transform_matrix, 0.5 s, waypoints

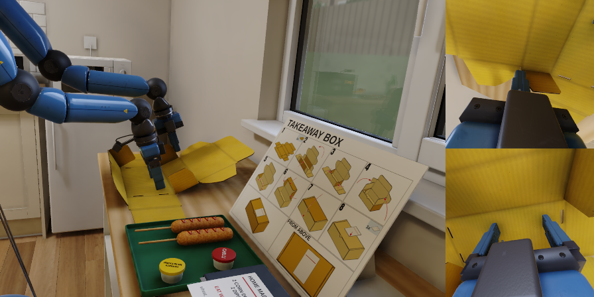R 587 -45 18, 26 0 -96, -1 -100 0, 93. L 690 122 71, 35 -1 -93, -93 3 -36, 0. Base. Camera 373 -1096 417, 36 89 -26, 93 -36 7
right matrix: 0.965 -0.008 0.262 0.587 -0.008 -1.000 -0.002 -0.045 0.262 0.000 -0.965 0.018; gripper: 0.093
left matrix: -0.026 -0.935 0.355 0.690 -1.000 0.025 -0.008 0.122 -0.002 -0.355 -0.935 0.071; gripper: 0.000
base: 0.000 0.000 0.000

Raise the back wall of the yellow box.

right matrix: 0.966 -0.008 0.260 0.587 -0.007 -1.000 -0.002 -0.047 0.260 0.000 -0.966 0.001
left matrix: -0.033 -0.923 0.383 0.646 -0.999 0.032 -0.010 0.123 -0.003 -0.383 -0.924 0.084
